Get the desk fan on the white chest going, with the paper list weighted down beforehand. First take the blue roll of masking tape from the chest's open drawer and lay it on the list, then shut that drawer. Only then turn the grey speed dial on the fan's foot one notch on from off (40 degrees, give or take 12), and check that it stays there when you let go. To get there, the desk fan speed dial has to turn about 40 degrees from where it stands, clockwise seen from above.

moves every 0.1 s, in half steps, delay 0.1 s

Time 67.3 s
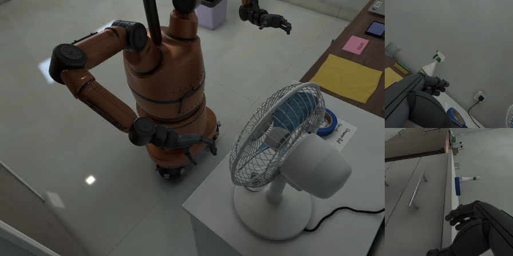C551 R499684372548577459583474549055t512506604i517572605m503573605r489574602e401623418 L567649489480487403402507519081t513510603i518411604m503411605r489410602e537590562

R564434448470488507500
R564442448474490506500
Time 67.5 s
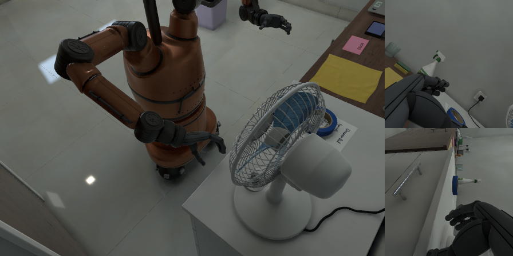C551 R506676366548574453581482555055t512506604i517572605m503573605r489574602e409620417 L567649489480487403402507519081t513510603i518411604m503411605r489410602e537590562

R561448451478492504500
R546462462486496502500
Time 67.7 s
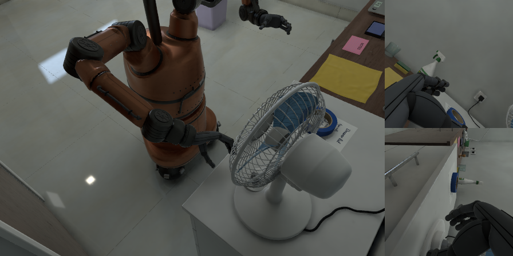C551 R513671360549570448580488559055t512506604i517572605m503573605r489574602e416620416 L567649489480487403402507519081t513510603i518411604m503411605r489410602e537590562

R530474475
R515488489
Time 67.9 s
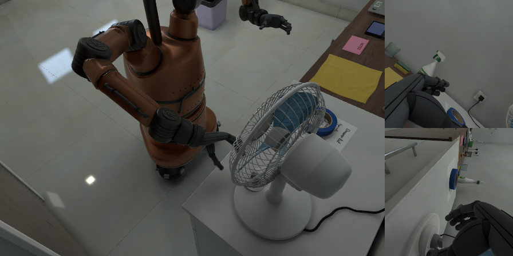C551 R516668357549569447580490560055t512506604i517572605m503573605r489574602e421620415 L567649489480487403402507519081t513510603i518411604m503411605r489410602e537590562

R505496496
hold
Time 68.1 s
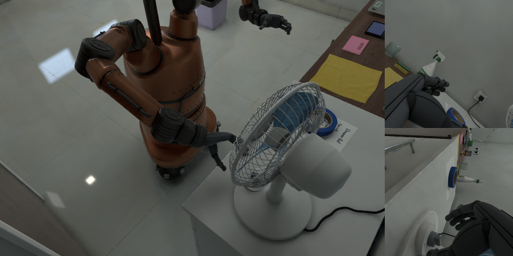C551 R517668357549569447580490559055t512506604i517572605m503573605r489574602e422620415 L567649489480487403402507519081t513510603i518411604m503411605r489410602e537590562

hold
R516504492t500504500i500497500m500496500r500496500
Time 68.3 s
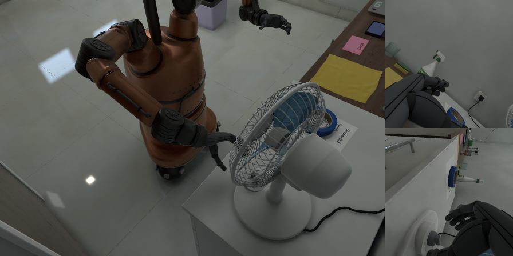C551 R517667357549569447580490559055t512506604i517572605m503573605r489574602e422620415 L567649489480487403402507519081t513510603i518411604m503411605r489410602e537590562

R533508485t500507500m500498500
R543510478500498500500t500503500m500496500
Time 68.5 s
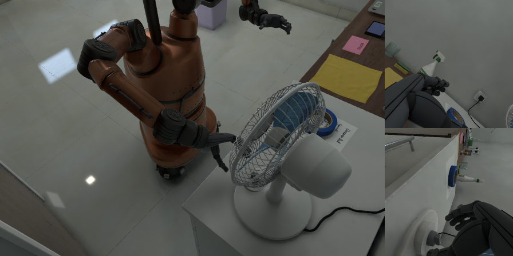C551 R521668355549569447580490560050t513508604i517571605m503571605r489571602e426622414 L567649489480487403402507519081t513510603i518411604m503411605r489410602e537590562

R543510475t500507500i500496500
R541510478t500499500i500499500
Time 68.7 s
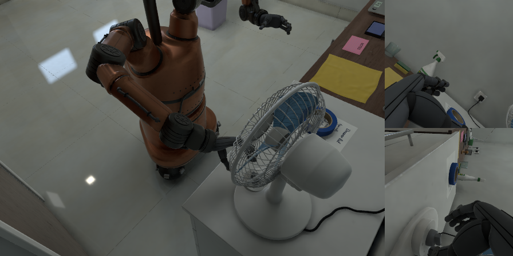C551 R525670352549569447579489560046t513511605i517569605m503570605r489570602e432626413 L567649489480487403402507519081t513510603i518411604m503411605r489410602e537590562

R537510480
R528512484
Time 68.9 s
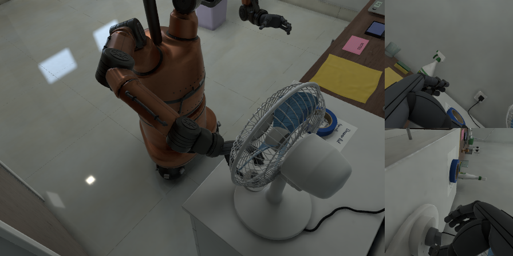C551 R529671350549569447579489560045t512511605i517568605m503569605r489570602e437629412 L567649489480487403402507519081t513510603i518411604m503411605r489410602e537590562

R517514490
R509512491
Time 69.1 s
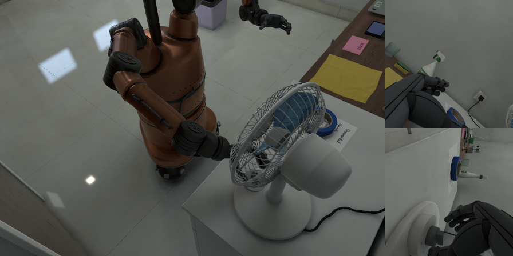C551 R531673349549569447579489560046t512510604i517569605m503569605r489570602e440631412 L567649489480487403402507519081t513510603i518411604m503411605r489410602e537590562

R507510492
R505508496
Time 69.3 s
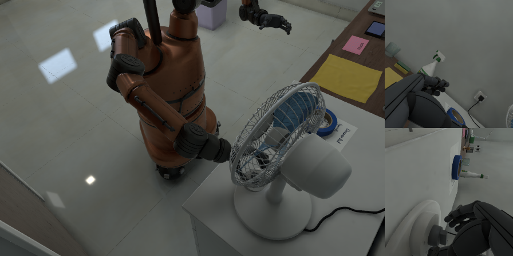C551 R532674348549569447579489560047t512510604i517569605m503569605r489570602e442633412 L567649489480487403402507519081t513510603i518411604m503411605r489410602e537590562

hold
hold
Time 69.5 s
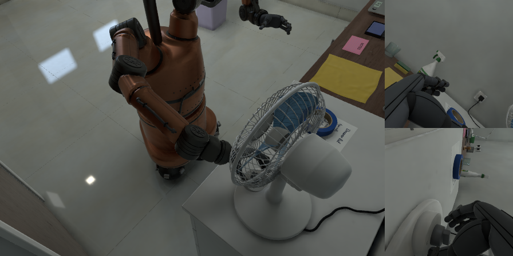C551 R532674348549569447579489560047t512510604i517569605m503569605r489570602e442633412 L567649489480487403402507519081t513510603i518411604m503411605r489410602e537590562

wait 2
R500498500
R500496500
hold
